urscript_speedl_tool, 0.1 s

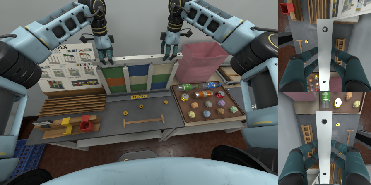R 151 327 475, 0 100 0, 11 0 -99, 24, tips 19 -20 130, 19 20 130, -19 20 130, -19 -20 130. L -161 327 439, 0 100 0, -12 0 99, 24, tips 19 20 130, 19 -20 130, -19 -20 130, -19 20 131. Base. Head -6 55. Camera 660, 0 82 58, 100 0 0

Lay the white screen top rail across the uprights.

speedl(in_tool([0.003, 0.001, 0.016, -0.04, 0.01, 0.02]), a=5) # right
rq_move(235) # right
set_thumb([0.000, 0.000, 0.000]) # right
set_index([0.000, 0.000, 0.000]) # right
set_middle([0.000, 0.000, 0.000]) # right
set_ring([0.000, 0.000, 0.000]) # right
speedl(in_tool([0.001, 0.000, 0.017, 0.00, 0.00, 0.00]), a=5) # left
rq_move(235) # left
set_thumb([0.000, 0.000, 0.000]) # left
set_index([0.000, 0.000, 0.000]) # left
set_middle([0.000, 0.000, 0.000]) # left
set_ring([0.000, 0.000, 0.000]) # left
set_base([0.000, 0.000, 0.00])
set_head([0.00, 0.00])
